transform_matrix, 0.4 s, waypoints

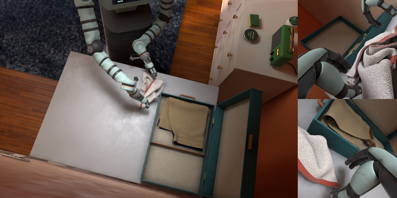R 624 -40 64, 0 0 -100, 77 64 0, 60, tips 13 3 105, 18 75 106, 3 76 105. L 445 73 50, 54 20 -82, -77 -27 -58, 39, tips 12 -13 104, 18 -65 105, 4 -66 105. Base. Camera 1045 -209 1495, -29 14 -95, 26 96 7
right matrix: -0.644 0.765 0.002 0.624 0.765 0.644 0.004 -0.040 0.002 0.004 -1.000 0.064; gripper: 0.060; thumb: 0.013 0.003 0.105; index: 0.018 0.075 0.106; middle: 0.003 0.076 0.105
left matrix: 0.340 -0.770 0.540 0.445 -0.941 -0.275 0.200 0.073 -0.005 -0.576 -0.818 0.050; gripper: 0.039; thumb: 0.012 -0.013 0.104; index: 0.018 -0.065 0.105; middle: 0.004 -0.066 0.105
base: 0.000 0.000 0.000

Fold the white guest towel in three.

right matrix: -0.637 0.771 0.003 0.627 0.771 0.637 -0.003 -0.042 -0.004 0.000 -1.000 0.014; index: 0.018 0.076 0.106; middle: 0.004 0.076 0.105
left matrix: 0.339 -0.769 0.542 0.483 -0.941 -0.279 0.192 0.086 0.004 -0.575 -0.818 0.040; gripper: 0.040
base: 0.000 0.000 0.001
